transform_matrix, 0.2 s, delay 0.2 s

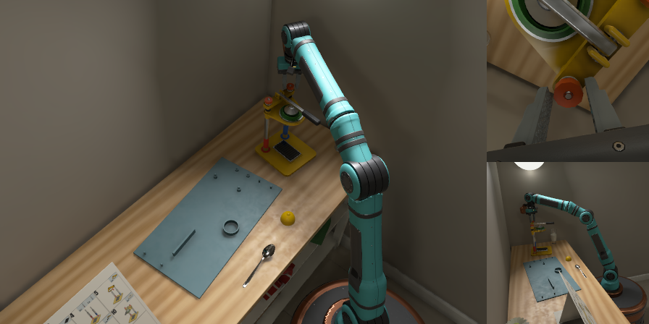R 817 -121 305, 0 0 -100, 46 89 0, 37. Base. Camera -181 640 1347, 56 -31 -77, -49 -87 0
matrix: -0.890 0.455 -0.002 0.817 0.455 0.890 -0.003 -0.121 0.001 -0.004 -1.000 0.305; gripper: 0.037
base: 0.000 0.000 0.000

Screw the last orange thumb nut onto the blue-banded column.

matrix: -0.840 -0.543 0.002 0.817 -0.543 0.840 0.003 -0.121 -0.004 0.001 -1.000 0.305
